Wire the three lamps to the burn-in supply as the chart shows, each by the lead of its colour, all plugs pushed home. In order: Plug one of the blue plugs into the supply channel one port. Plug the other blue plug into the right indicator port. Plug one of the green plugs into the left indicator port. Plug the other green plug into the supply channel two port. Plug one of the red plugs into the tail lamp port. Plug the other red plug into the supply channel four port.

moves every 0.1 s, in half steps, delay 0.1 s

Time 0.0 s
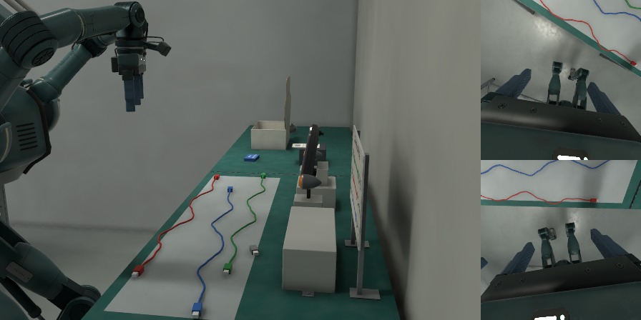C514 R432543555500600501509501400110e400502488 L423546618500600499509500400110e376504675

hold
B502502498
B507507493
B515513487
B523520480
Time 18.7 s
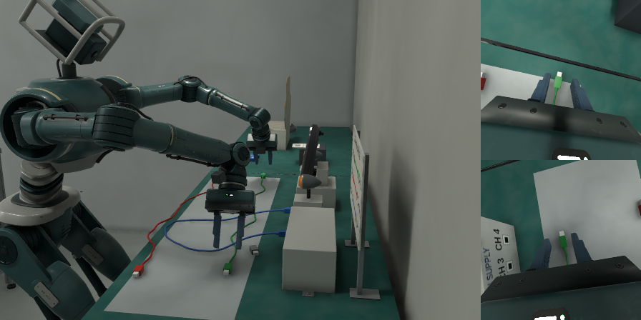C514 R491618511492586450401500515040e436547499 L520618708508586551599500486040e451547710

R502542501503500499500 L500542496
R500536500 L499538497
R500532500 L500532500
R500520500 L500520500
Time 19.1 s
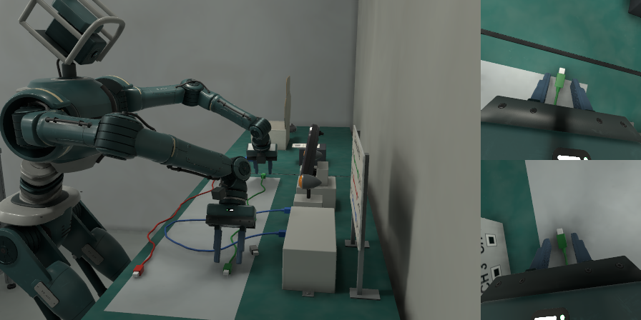C514 R491627511492587451401500515040e436551500 L520627707507586550599500487040e453551708

hold
hold
R499500502500500500460 L500500500499500502460
hold
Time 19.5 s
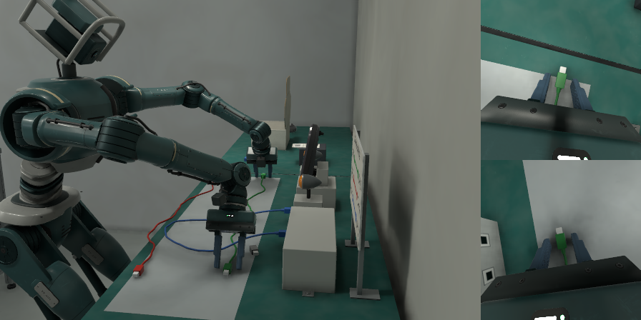C514 R491630511492587451401500515040e437553500 L520630707507586550599500486040e454552707

L500500500500500500500
hold
hold
hold
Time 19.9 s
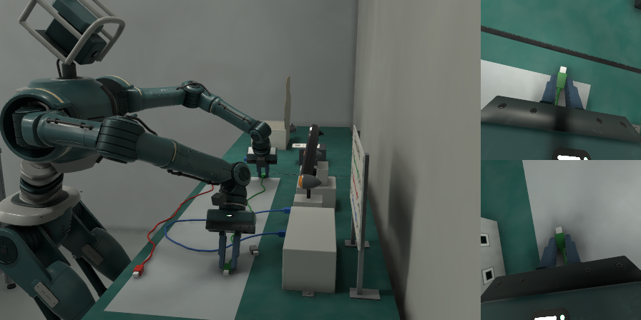C514 R491630511492587451401500515016e437553500 L520630707507587550599500486017e454552707

hold
hold
R501476498500494500500 L500474500500506500500
R503448499500488500500 L502446501500512500500
R503414499500480500500e483446484 L503414499500520500500e476460525
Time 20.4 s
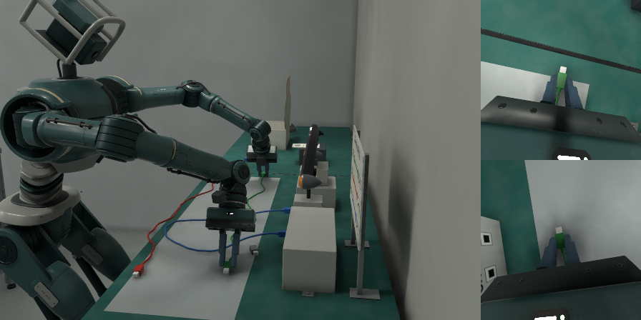C514 R491627511493587451401500513016e436552500 L520627707508587550599500484016e453551708

R502398501500476500500 L504398500500526500500e471454527
R504390502500470500500 L504388500500530500500
R504394502500466500500 L505392498500534500500
R505412502499464502500 L504412495502538501500
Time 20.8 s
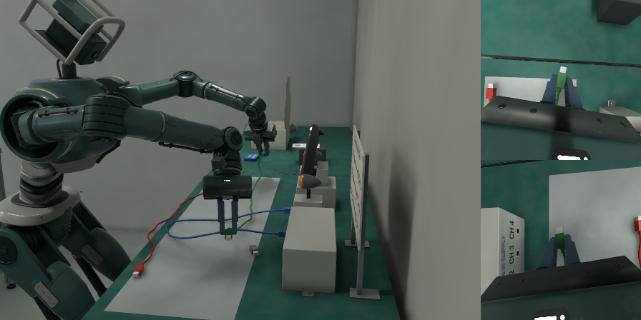C514 R492606511504587450400500493016e432540496 L521606707518587547594500465016e447543714

R505436504499462502500 L505436493502540501500
R504458506499462502500 L508458492500540500500
R501474507500460500500 L506474492500540500500
R503488508500460500500 L505488489500540500500e480498515
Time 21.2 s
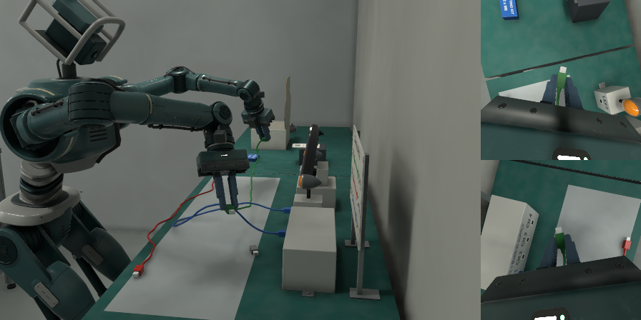C514 R493593512516587453406500467016e426534492 L522594705530587540580500440016e441540719

R504498511500460500500 L506498485500540500500
R507506514500462500500 L508506482500540500500
R510512517500460500500 L508514477500540500500
R513520521502460501500 L510520472500540500500
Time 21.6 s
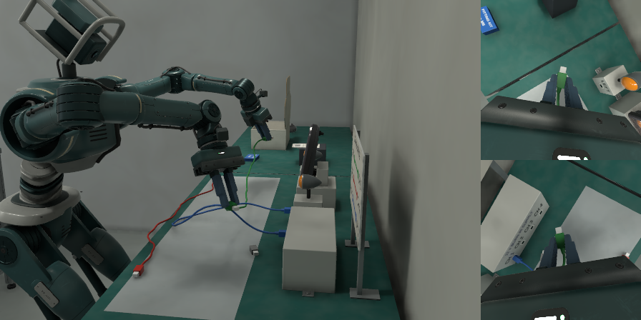C514 R494593515529586459419500441016e422533488 L523593702540587530559500419016e437541722

R517526525502460501500 L511526465500540500500
R522532529500460500500 L513532460500540500500
R524538535500460500500 L513536455500540500500
R529546539501460498500 L514544447500542500500
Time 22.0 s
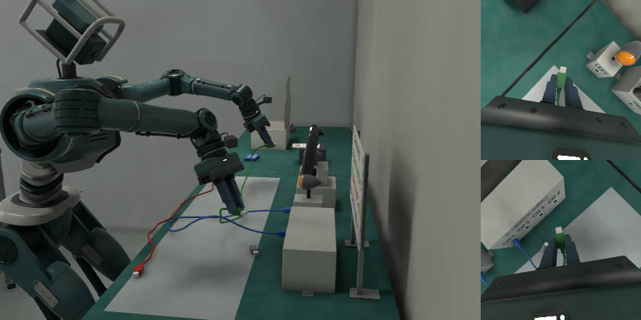C514 R497599520540587469439499420016e421536486 L526599695547587517534500406016e436543723

R533550540503460499500 L517550442498542499500e518506488
R534554543502460501500 L518556438497540501500e525506483
R537558545500460500500 L521558437499540502500e532510477
R543564541500462500500 L526564440500540500500e540514469
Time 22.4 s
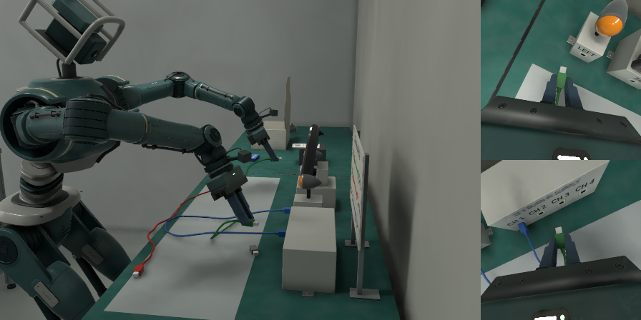C514 R504610529546587482464500407016e425541488 L529610683550587502505500400016e440545721

R548566536500466500500 L534564443500536500500
R546556520500478500500 L535554461500522500500
R537540505 L532540481
R523520497 L521522496
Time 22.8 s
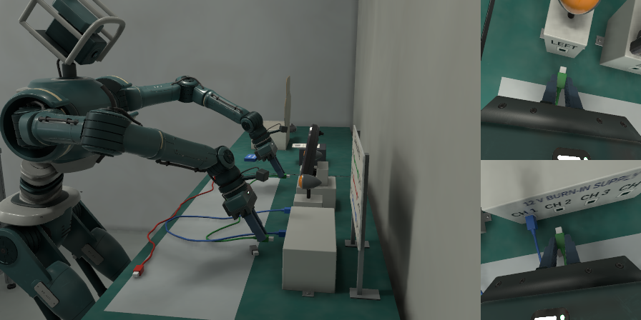C514 R514622534549587492484500401016e431548494 L536622673549587492484500401016e448548713

hold
hold
hold
hold
hold
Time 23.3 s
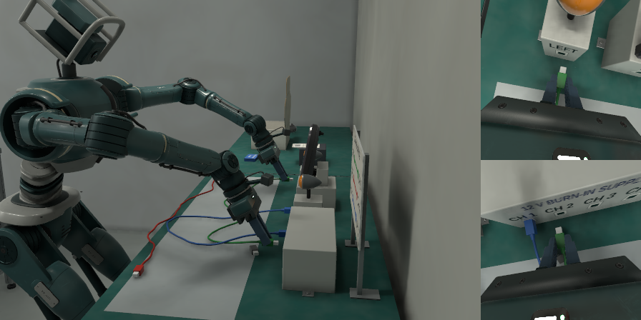C514 R516624534549587492484500401016e433550495 L538624673549587492484500401016e450549711

hold
R501498498 L502500501
R504498495501500498500 L506500501499500497500
R508498492 L510500502
R508498492 L512498503
R508498492e503494503 L512498503
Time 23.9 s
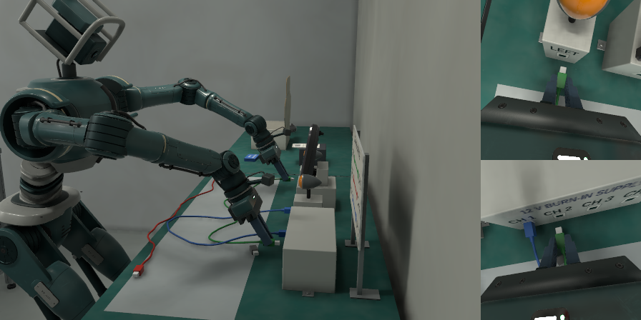C514 R517623533550586492484500401016e432550495 L539624673550586492485500401016e450550711

R508498492 L512498503
R508498492 L510500502499502497500
R507500494501500498500 L510500502
R509500495 L509500504
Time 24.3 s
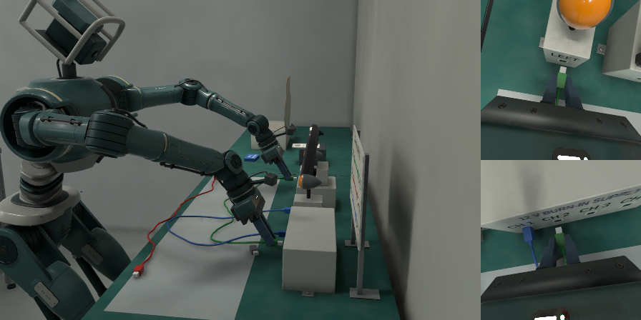C514 R518623532550586492484500401016e433549495 L542623674551586491484500401016e451550710

R511498496 L510500502
R511498496 L511500500
R510500498498500499500 L512500499
R510500498 L512500499
